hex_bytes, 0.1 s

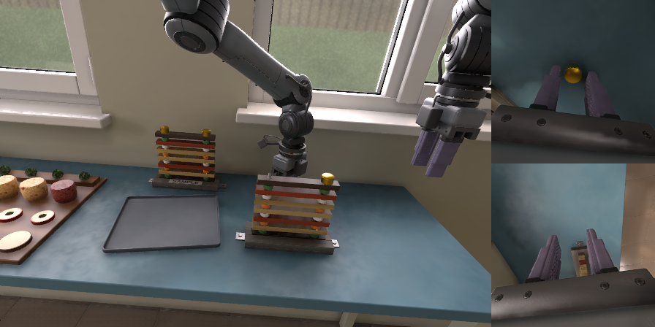R 375 205 451, 0 100 0, -3 0 -100, 38. L 139 397 621, 0 100 0, 69 0 73, 36. Base. Camera 429, 3 45 89, 100 -6 0

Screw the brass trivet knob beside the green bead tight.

8008008008008008009828068028398008008009E3800800800
